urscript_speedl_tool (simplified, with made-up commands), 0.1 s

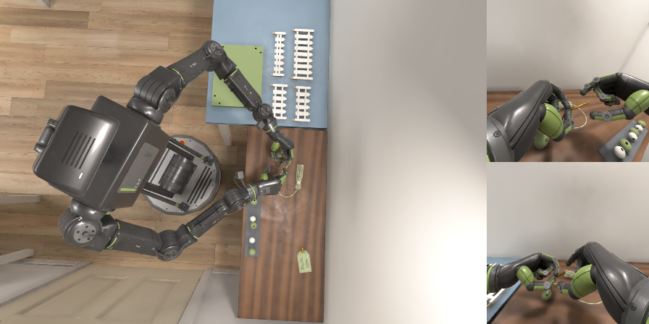R 140 1139 94, 39 64 66, 92 -34 -21, 23, tips 15 21 124, 15 73 125, 6 44 73, -10 41 65, -22 40 58. L 161 1176 122, -7 46 -88, -95 25 20, 0, tips 18 -37 106, 20 -51 108, 6 -44 64, -10 -42 57, -22 -41 52. Base. Camera 1263, 0 99 11, 100 0 0

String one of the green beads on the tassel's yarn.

right: speedl(in_tool([-0.040, -0.032, -0.104, 0.15, -0.27, 0.01]), a=5)
right: rq_move(194)
right: set_thumb([0.000, 0.000, 0.000])
right: set_index([0.000, 0.000, 0.000])
right: set_middle([0.000, 0.000, 0.000])
right: set_ring([0.000, -0.010, -0.004])
right: set_little([0.000, 0.000, 0.000])
left: speedl(in_tool([-0.061, -0.023, -0.128, 0.02, -0.18, -0.05]), a=5)
left: rq_move(255)
left: set_thumb([0.000, 0.000, 0.000])
left: set_index([0.000, 0.000, 0.000])
left: set_middle([0.000, 0.000, 0.000])
left: set_ring([0.000, 0.000, 0.000])
left: set_little([0.000, 0.000, 0.000])
set_base([0.000, 0.000, 0.00])
